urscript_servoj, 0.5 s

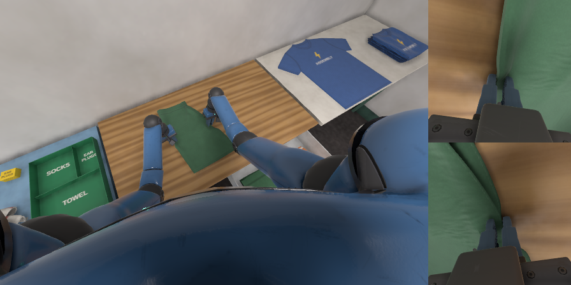R joints -9 33 54 12 -89 -10, 602 -89 175, -7 19 -98, 31 -93 -20, 12. L joints -4 13 85 11 -93 24, 527 139 176, 6 -19 -98, 31 -93 20, 13. Torso joints 709. Base. Camera 89 -12 973, 42 -9 -90, -20 -98 0
servoj([-0.1549, 0.5764, 0.9362, 0.2027, -1.5494, -0.1724]) # right
rq_move(223) # right
servoj([-0.0767, 0.2182, 1.4917, 0.1886, -1.6292, 0.4160]) # left
rq_move(220) # left
set_torso([0.709])
set_base([0.000, 0.000, 0.0000])

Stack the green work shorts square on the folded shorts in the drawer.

servoj([-0.1629, 0.5756, 0.9336, 0.2072, -1.5424, -0.1661]) # right
rq_move(240) # right
servoj([-0.0861, 0.2302, 1.4676, 0.1933, -1.6204, 0.4256]) # left
rq_move(240) # left
set_base([0.000, 0.000, -0.0001])
